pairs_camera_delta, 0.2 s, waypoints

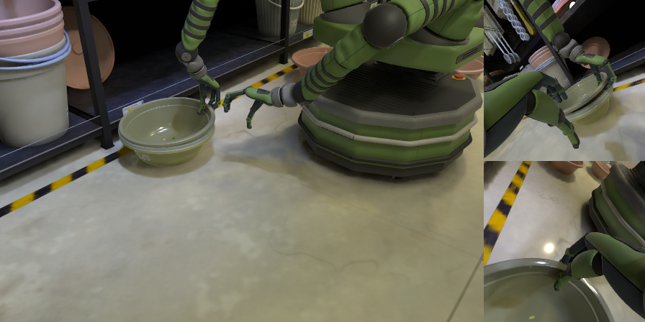R -143 -193 1745, -17 89 43, 86 -8 50, 10, tips 15 23 148, 23 47 144, 6 50 143. L -9 -151 1564, -55 61 57, 78 61 11, 80, tips 15 6 144, 23 -88 144, 6 -88 144. Camera 892, -1 -85 -52

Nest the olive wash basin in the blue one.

R: position x=+4 y=-2 z=+2 rotation rx=+2.5 ry=+2.2 rz=-3.7 grip=+22 thumb thumb_x=+0 thumb_y=-14 thumb_z=-1 index index_x=+0 index_y=+16 index_z=-1 middle middle_x=+0 middle_y=+15 middle_z=+0 | L: position x=-47 y=+11 z=+37 rotation rx=+0.1 ry=-0.2 rz=-0.1 grip=-1 thumb thumb_x=+0 thumb_y=+0 thumb_z=+0 index index_x=+0 index_y=-1 index_z=+0 middle middle_x=+0 middle_y=+0 middle_z=+0
